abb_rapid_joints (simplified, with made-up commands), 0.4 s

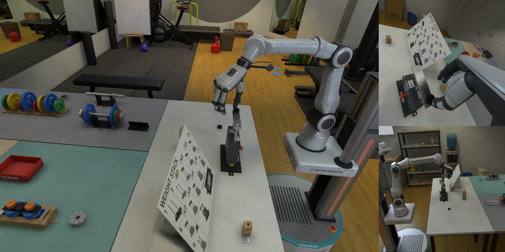R joints -15 2 87 -4 69 -47, 596 207 280, 0 -4 -100, 78 63 -3, 61, tips 18 16 178, 33 99 178, 9 99 178, -14 57 93, -31 56 84. Torso joints 407. Base. Camera 689 1162 807, 7 -83 -56, -99 -10 3
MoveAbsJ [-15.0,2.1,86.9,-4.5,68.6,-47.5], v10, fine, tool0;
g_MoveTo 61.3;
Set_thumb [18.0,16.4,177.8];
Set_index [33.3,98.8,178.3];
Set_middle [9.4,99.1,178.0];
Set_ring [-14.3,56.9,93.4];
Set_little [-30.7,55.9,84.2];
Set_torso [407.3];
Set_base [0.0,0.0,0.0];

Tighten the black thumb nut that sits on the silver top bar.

MoveAbsJ [-14.1,-2.0,90.2,-2.7,68.2,-46.6], v60, fine, tool0;
g_MoveTo 18.6;
Set_thumb [38.3,55.9,171.5];
Set_index [33.2,98.9,178.3];
Set_ring [-14.4,57.0,93.6];
Set_little [-30.5,55.8,84.2];
Set_base [0.2,0.7,0.1];
